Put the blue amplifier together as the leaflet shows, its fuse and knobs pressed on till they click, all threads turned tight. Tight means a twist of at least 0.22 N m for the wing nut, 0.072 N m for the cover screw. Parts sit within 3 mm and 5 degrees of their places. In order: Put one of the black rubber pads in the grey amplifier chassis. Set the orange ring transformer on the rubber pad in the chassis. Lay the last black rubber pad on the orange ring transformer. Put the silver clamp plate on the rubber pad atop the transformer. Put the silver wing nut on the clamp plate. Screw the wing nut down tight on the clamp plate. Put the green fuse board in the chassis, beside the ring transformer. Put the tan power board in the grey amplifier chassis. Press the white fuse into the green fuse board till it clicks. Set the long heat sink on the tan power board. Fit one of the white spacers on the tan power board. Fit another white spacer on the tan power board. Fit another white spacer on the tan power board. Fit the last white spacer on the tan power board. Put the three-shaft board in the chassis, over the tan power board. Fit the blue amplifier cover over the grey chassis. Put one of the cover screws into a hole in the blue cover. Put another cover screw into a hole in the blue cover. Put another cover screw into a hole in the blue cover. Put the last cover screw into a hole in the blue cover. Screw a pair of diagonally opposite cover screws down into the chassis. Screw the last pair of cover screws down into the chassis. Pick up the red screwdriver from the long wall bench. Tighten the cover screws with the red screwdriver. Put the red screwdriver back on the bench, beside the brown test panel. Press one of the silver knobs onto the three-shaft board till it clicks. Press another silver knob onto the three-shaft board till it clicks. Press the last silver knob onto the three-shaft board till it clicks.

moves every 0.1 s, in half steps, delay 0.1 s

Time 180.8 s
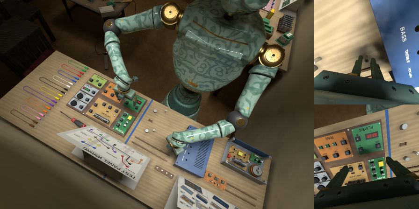C563 R474728366500600500589500455110e456655433 L546754301500600500548500412024e612675319

hold
hold
L502498500498500500476
hold
L500500500500500500500
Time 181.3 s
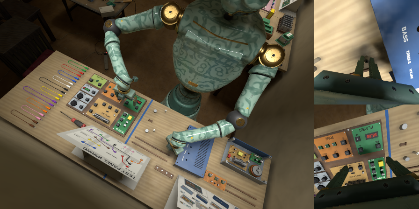C563 R474728366500600500589500455110e456655433 L547754300500600499548499412011e613675319

hold
hold
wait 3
L502492502
L502482502
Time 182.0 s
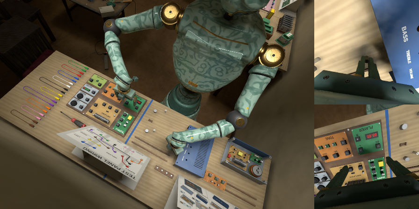C563 R474728366500600500589500455110e456655433 L547753301500600500548500412011e613675319

L502462500
L502440500
L514422498
L537414498e551460460
